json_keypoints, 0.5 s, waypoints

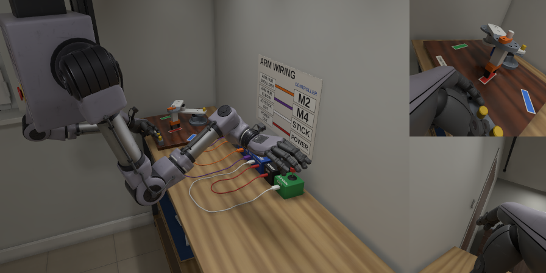R 492 -411 218, 24 -70 -67, -12 -71 70, 96, tips 15 -12 123, 26 105 124, 5 106 125, -16 106 122, -40 102 103. L 419 363 34, 56 -52 -65, -56 -81 17, 12, tips 15 -28 125, 22 -65 126, 5 -44 75, -11 -40 66, -27 -38 60. Base. Camera -112 -907 707, 48 75 -46, 83 -55 -4
{"right": {"points": [462.7, -326.4, 298.1, 498.7, -369.6, 177.2, 484.7, -451.6, 258.0], "thumb": [15.0, -12.1, 123.1], "index": [25.9, 105.4, 124.4], "middle": [5.0, 106.3, 125.3], "ring": [-16.1, 106.2, 121.7], "little": [-39.7, 102.0, 103.2]}, "left": {"points": [352.4, 425.6, 111.5, 410.3, 350.0, 36.7, 428.3, 376.0, 31.3], "thumb": [14.6, -27.5, 124.5], "index": [22.1, -65.5, 125.8], "middle": [5.0, -43.6, 74.6], "ring": [-11.3, -40.2, 66.4], "little": [-27.0, -37.7, 59.8]}, "base": [0.0, 0.0, 0.000]}

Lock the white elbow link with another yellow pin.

{"right": {"points": [462.4, -326.8, 298.2, 498.3, -369.9, 177.3, 484.3, -452.0, 258.1], "ring": [-16.1, 106.2, 121.8]}, "left": {"points": [352.2, 425.1, 111.6, 413.4, 354.1, 35.8, 424.9, 370.8, 32.4], "thumb": [14.8, -37.3, 124.6], "index": [21.6, -58.9, 126.1], "ring": [-11.4, -39.5, 65.8], "little": [-27.0, -37.6, 59.8]}, "base": [-0.1, -0.1, 0.000]}
